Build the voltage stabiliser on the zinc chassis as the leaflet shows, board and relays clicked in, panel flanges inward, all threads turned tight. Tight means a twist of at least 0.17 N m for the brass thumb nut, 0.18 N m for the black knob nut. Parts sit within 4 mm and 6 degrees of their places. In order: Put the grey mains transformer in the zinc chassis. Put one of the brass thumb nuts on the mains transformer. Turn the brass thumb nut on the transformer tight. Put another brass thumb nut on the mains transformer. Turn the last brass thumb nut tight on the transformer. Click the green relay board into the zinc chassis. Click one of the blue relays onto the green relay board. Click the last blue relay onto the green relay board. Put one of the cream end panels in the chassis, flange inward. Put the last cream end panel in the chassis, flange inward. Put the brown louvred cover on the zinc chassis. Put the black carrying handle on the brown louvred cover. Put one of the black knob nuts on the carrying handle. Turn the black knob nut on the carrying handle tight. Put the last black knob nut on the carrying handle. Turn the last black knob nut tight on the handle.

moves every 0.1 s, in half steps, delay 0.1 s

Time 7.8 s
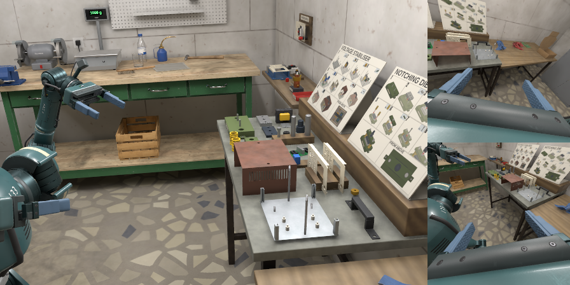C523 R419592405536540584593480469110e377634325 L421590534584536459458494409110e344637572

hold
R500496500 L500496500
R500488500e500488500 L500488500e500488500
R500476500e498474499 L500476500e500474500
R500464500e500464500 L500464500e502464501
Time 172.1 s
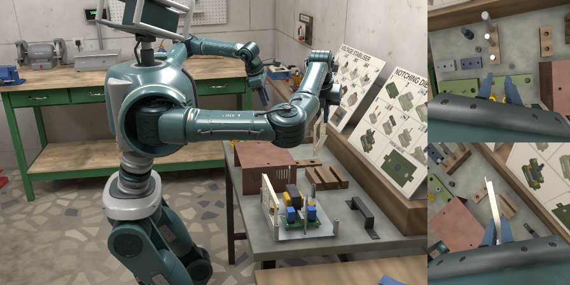C523 R579611553516592535591500458010e537584469 L546622636531594513478521405026e466569670

R498498456499564502500
R498500456499564502500
R497500458500562500500
R498498456500562500500
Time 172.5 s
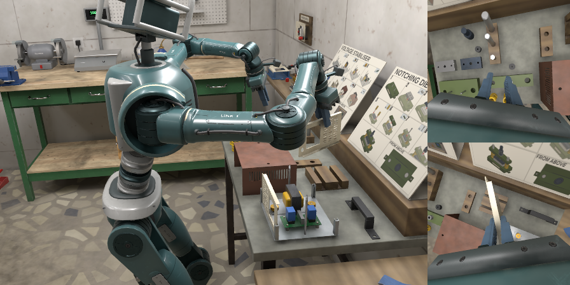C523 R579611542531593521556500417010e536583463 L546622636532594513478521405026e466569670

R496498455499564502500
R495500457501564503500
R495500457502564501500
R493498456500564500500e498488495
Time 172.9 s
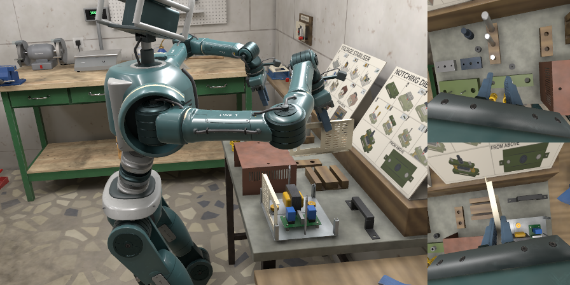C523 R578611533536593505512501401010e536581461 L546622636532594513478521405026e466569670

R491498455499564502500e496472494
R491498455501564503500e495458493
R493500456502564501500e490450488
R491498455502564501500e488444492
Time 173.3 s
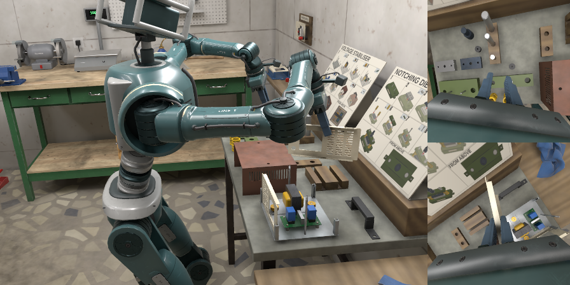C523 R577611524535593490471501404010e535576459 L546622636531594513478521405026e466569670

R489500456502564501500e488448494
R490498459502564501500e490460497
R490498459502562501500e490464497
R490500459502562501500e488464496
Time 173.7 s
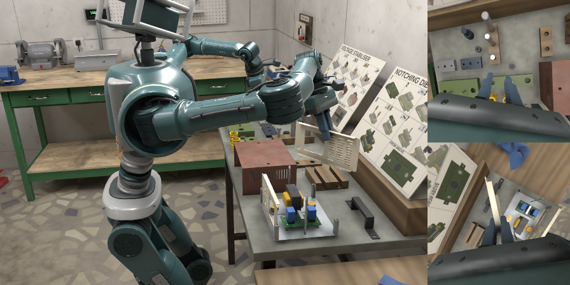C523 R575611515526594476430501429010e532565458 L546622636532594513478521405026e466569670

R490504459500562500500e490472497
R490520463500558500500e496494494
R491538469502550501500e502514492
R493562478501534503500
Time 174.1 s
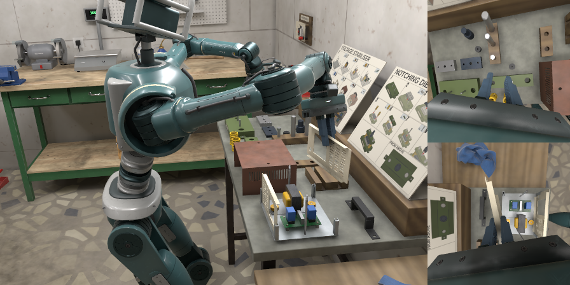C523 R572613505511594468404502473010e531560457 L546622636532594513478521405026e466569670

R495576488499520502500
R497566496
R498550499
R500530500501500498500
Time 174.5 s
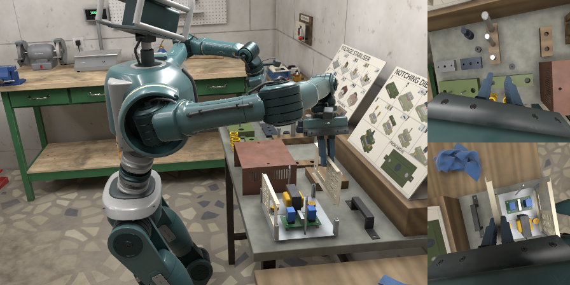C523 R572627502503594466400500491010e532567455 L547622636531594513478521405026e466569670

R500516500
R500506500
R500504500
R500502500
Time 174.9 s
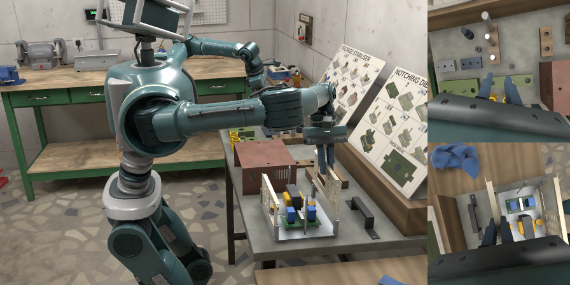C523 R572632502504594467400501491010e532569455 L546622636532594513478521405026e466569670

hold
hold
R499502502
R499506502500502500500
R498510504
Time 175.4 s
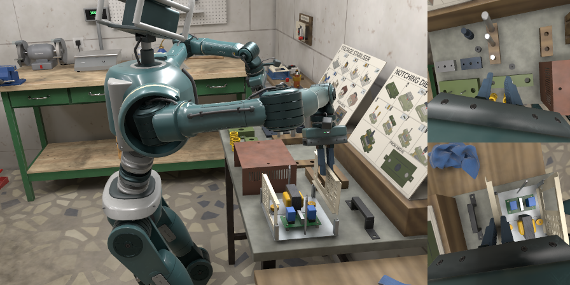C523 R571633502504594467400501491010e533570455 L546622636532594513478521405026e466569670

R499510502503502499500
R499510502
R500510500
R501510498
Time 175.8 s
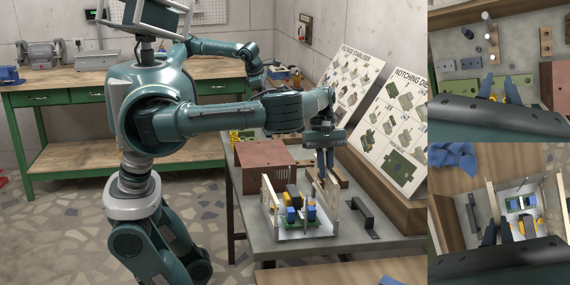C523 R571635502504595468400501493010e533571455 L546622636532594513478521405026e466569670

R500508496
R500508496497500501500
R501508498496500500500
R501508503494500499500
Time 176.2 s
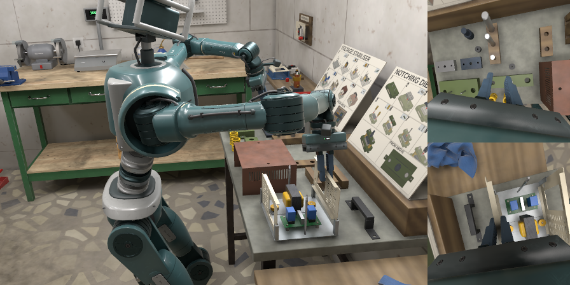C523 R571637502504594467400501492010e533572455 L546622636532594513478521405026e466569670

R498508504494500499500
R498510504
R501510503497500501500
R501510503497500501500
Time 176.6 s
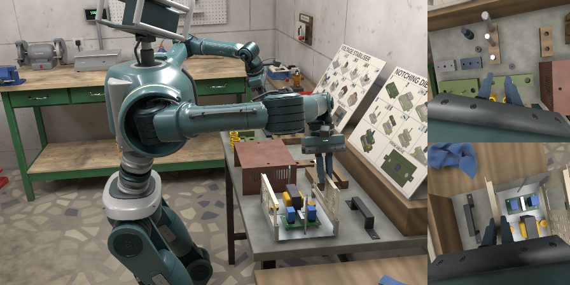C523 R571639502504593464400501493010e534572457 L546622636532594513478521405026e466569670

R499510502
R499510502
R500510500
R500512500
